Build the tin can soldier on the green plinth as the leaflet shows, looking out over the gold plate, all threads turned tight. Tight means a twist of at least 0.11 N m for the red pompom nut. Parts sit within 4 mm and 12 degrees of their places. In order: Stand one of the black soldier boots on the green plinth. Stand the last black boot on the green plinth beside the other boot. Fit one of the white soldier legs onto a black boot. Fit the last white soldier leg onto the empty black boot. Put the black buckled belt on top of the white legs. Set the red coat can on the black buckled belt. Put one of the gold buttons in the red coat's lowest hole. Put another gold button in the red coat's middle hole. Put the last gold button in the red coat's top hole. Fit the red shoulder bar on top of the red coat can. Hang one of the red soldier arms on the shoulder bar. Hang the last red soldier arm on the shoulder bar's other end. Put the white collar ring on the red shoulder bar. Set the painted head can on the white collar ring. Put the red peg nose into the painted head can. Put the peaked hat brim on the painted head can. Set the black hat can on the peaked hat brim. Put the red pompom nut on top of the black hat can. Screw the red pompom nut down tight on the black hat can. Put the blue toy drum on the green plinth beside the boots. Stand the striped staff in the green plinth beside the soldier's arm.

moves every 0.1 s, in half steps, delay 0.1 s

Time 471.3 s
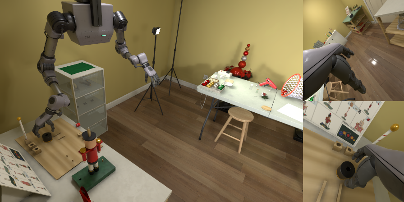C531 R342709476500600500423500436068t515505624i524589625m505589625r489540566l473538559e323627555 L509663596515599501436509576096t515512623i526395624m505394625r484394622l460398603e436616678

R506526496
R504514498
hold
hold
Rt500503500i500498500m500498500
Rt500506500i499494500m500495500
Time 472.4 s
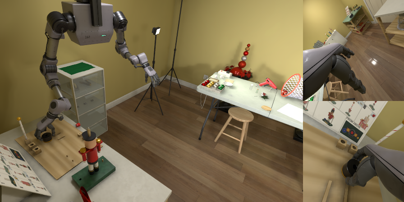C531 R343713475500600500423500436053t515513624i524581625m505582625r489540566l473538559e326628554 L509663596515599501436509576096t515512623i526395624m505394625r484394622l460398603e436616678

Rt501503500i500499500m500499500
Rt501512499i500495500m500496499r500500498l500500499
Rt501520497i499491499m500493498r500500497l500500497
Rt501521497i499490499m500491498r500500497
Rt501521497i499488499m500489498r500500497l500500498
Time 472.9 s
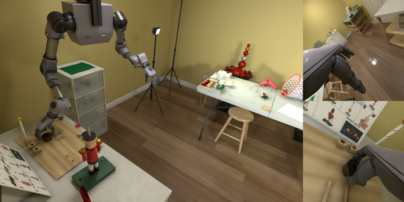C531 R343713475500600500423500436049t515515624i523579625m505579625r489540563l473538557e326628554 L509663596515599501436509576096t515512623i526395624m505394625r484394622l460398603e436616678

Rr500500497l500500498
Rr500500497l500500498
Rt502521496i499489498r500501497l500500498
R500496500
R500478500r500501498l500501498
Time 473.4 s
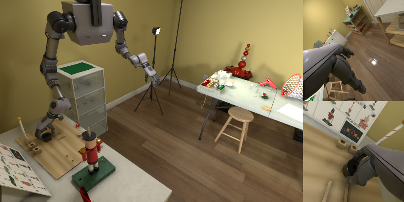C531 R343713475500600500423500436049t514515624i523578626m505579626r488541559l473538554e326628554 L509663596515599501436509576096t515512623i526395624m505394625r484394622l460398603e436616678

R504458494502498500500
R533440477502488500500
R565428458500480500500t503521496r500501499l500501498
R582418447500476500500
R582416447500476500500
